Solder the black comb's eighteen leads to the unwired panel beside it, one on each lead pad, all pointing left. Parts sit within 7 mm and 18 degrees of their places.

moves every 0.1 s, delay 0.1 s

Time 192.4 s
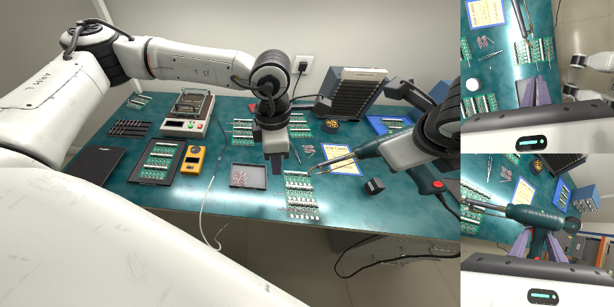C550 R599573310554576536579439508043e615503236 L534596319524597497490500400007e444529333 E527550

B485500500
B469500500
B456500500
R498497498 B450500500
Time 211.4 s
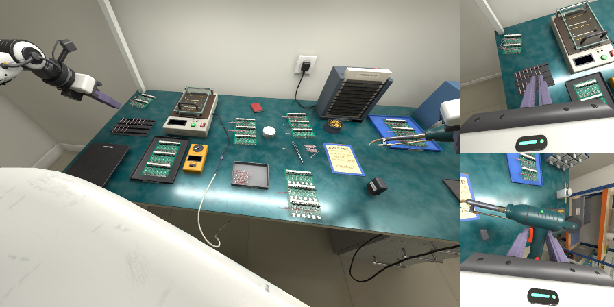C550 R649573319565576504572439467046e615512243 L389595392513584553597500477007e372535282 E527550

L484552502503489500500
L495547500502493500500
L500535500
L500523500501499500500
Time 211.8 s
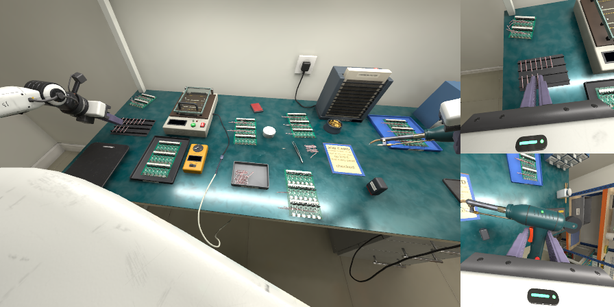C550 R649573319565576503572439467046e615511243 L382616392505582557600500490007e373535283 E527550

L501512499
hold
hold
L500500500
hold
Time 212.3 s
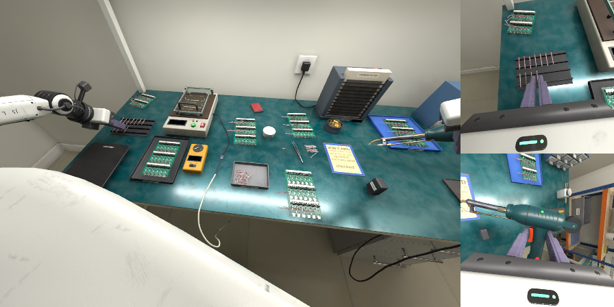C550 R649573319565576503572439467046e615511243 L382621392505582557600500491007e374535285 E527550

hold
R500499500500500500504 L501505503499502500500
L501509507499504500500
L500511509
L499510507
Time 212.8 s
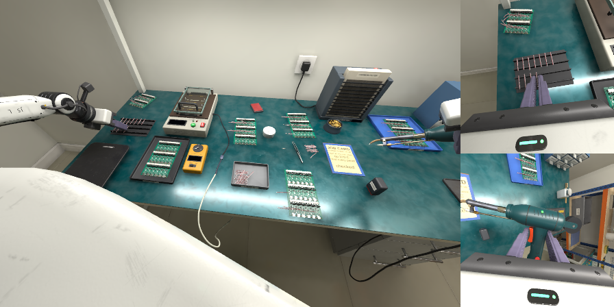C550 R649573319565576503572439467043e615511243 L383623394507582556599500487007e375536287 E527550

R500499499500500500504 L500505504
hold
L500500500
hold
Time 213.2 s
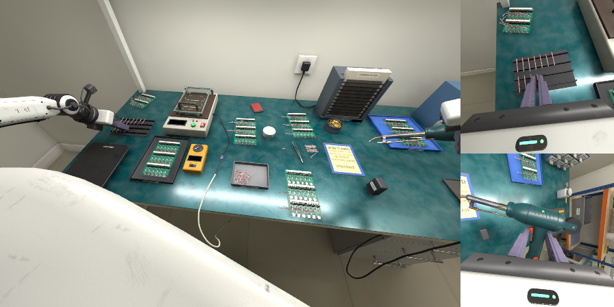C550 R649573319565576503573440467043e615512243 L383625396507582556599500487007e376536290 E527550

hold
L500500500501500500497
hold
hold
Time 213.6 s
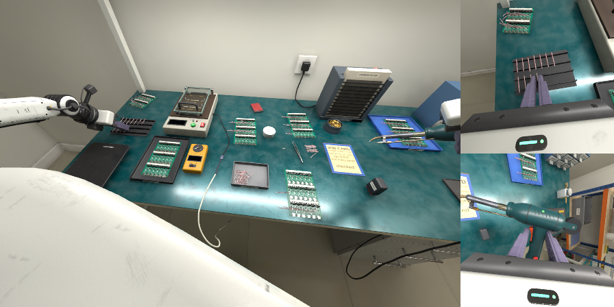C550 R649573319565576503573440467043e615511243 L383625396507582557599500487005e376536290 E527550

hold
L500499500
L500496497500500500497
L499493495
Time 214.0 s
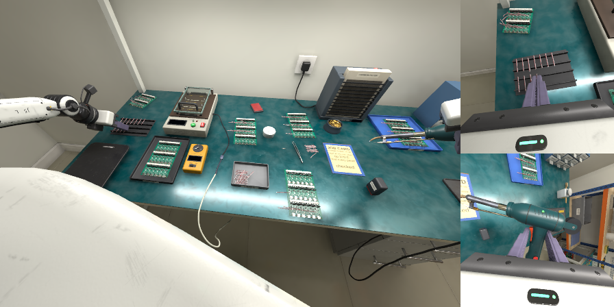C550 R649573319565576503573440467043e615511243 L383625396507582557599500487001e376536290 E527550

L499491494
L499492495499500500504
L500496497
L500499499500500500500
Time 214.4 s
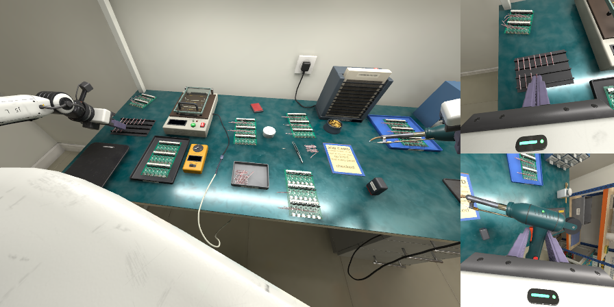C550 R649573319565576503573440467043e615511243 L382622394507582557599500487001e374535287 E527550

hold
hold
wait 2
R490499498501498499500 L500491500
R480499496501497499500 L503482498500501500500e496502491
